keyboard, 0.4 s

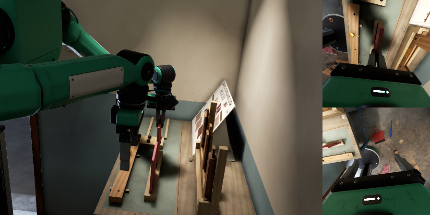R -48 381 687, 0 100 0, -8 0 -100, 110. L 34 527 1201, 1 100 0, 100 -1 -8, 7. Base. Camera 1519, 3 35 93, 100 -7 0

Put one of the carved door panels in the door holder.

L> d22 r87 s13 x7
